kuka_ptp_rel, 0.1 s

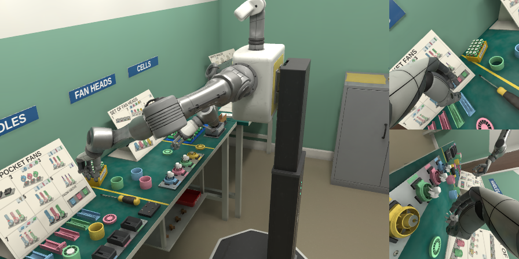R joints 57 44 -113 122 -32 -52 56, 455 -14 88, 65 4 -76, 10 99 13, 35, tips 14 25 134, 26 76 136, 7 76 135, -11 46 60. L joints 30 91 -58 111 62 -27 30, 571 502 169, 0 0 -100, -97 26 0, 16, tips 16 -35 134, 26 -67 135, 7 -68 135, -11 -43 71. Torso joints 822. Base. Camera -268 1404 863, 37 -84 -40, -92 -39 -4

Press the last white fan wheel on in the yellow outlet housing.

R: PTP_REL {A1 0.26, A2 -0.96, A3 -0.93, A4 -1.04, A5 -2.89, A6 -0.98, A7 -1.13}
R: GRIP(20.2)
R: SET_thumb({thumb_x -0.4, thumb_y 0.0, thumb_z 0.9})
L: PTP_REL {A1 -0.04, A2 -0.05, A3 0.00, A4 -0.04, A5 -0.07, A6 0.02, A7 0.02}
L: GRIP(16.9)
